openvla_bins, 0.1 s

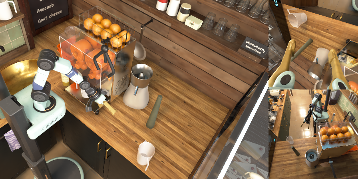R -150 102 1252, 41 60 69, -70 -28 66, 100. Camera 2264, 13 -64 -76

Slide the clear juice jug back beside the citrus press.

137 135 127 134 140 133 255
